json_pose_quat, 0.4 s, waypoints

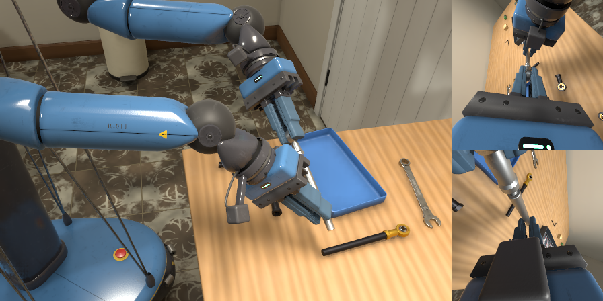R 654 79 106, 75 21 -63, 62 14 77, 11. L 566 167 160, 69 -58 -44, -64 -20 -74, 12. Camera 715 -350 627, -34 64 -69, 88 47 0
{"right": {"position": [0.654, 0.079, 0.106], "rotation": [0.253, 0.557, 0.711, 0.346], "gripper": 0.011}, "left": {"position": [0.566, 0.167, 0.160], "rotation": [0.070, -0.570, 0.628, -0.525], "gripper": 0.012}}

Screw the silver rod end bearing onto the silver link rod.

{"right": {"position": [0.653, 0.079, 0.107], "rotation": [0.252, 0.556, 0.711, 0.347], "gripper": 0.000}, "left": {"position": [0.567, 0.167, 0.161], "rotation": [0.305, -0.219, 0.820, -0.432], "gripper": 0.000}}
